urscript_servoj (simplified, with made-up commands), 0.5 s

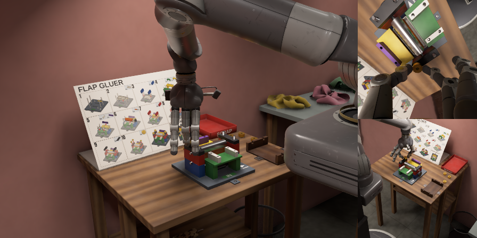R joints -52 65 -70 106 48 77 160, 590 31 123, 0 0 -100, -68 73 0, 23, tips 0 -24 176, 30 94 176, 0 22 178, -30 104 172. Torso joints 797. Base. Camera -238 735 547, 74 -60 -32, -64 -77 -4
servoj([-0.9120, 1.1375, -1.2152, 1.8536, 0.8379, 1.3454, 2.7986])
rq_move(216)
set_thumb([0.000, -0.024, 0.176])
set_index([0.030, 0.094, 0.176])
set_middle([0.000, 0.022, 0.178])
set_ring([-0.030, 0.104, 0.172])
set_torso([0.797])
set_base([0.000, 0.000, 0.0000])

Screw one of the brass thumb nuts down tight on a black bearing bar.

servoj([-0.8118, 0.9560, -1.0173, 1.8554, 0.7058, 1.1274, 1.9717])
rq_move(210)
set_thumb([0.000, -0.025, 0.175])
set_index([0.030, 0.106, 0.170])
set_middle([0.000, 0.025, 0.178])
set_ring([-0.030, 0.114, 0.166])
set_base([0.000, 0.000, -0.0002])
